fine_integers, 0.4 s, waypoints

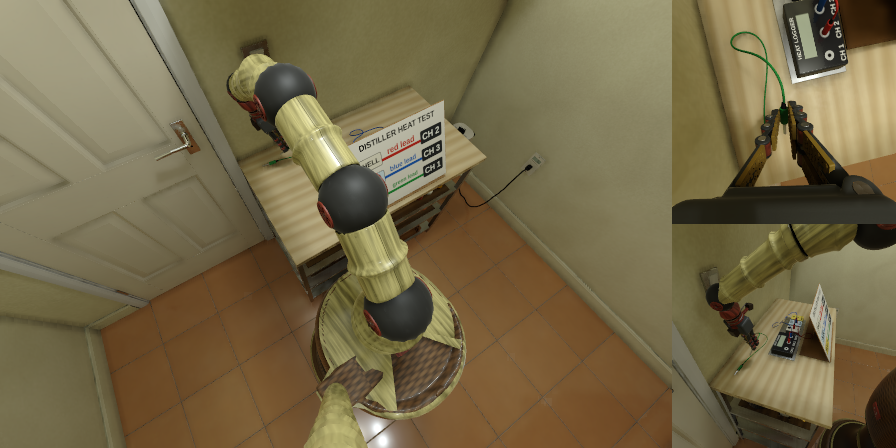R 744 -141 134, -15 -30 -94, -96 26 7, 12. Base. Camera 32 153 957, 35 -27 -90, -60 -80 0
74443,-14114,13394,17291,-22386,2134,1240,0,0,0

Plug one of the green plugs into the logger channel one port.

67250,-18379,15986,13777,-19431,4496,0,2,2,0
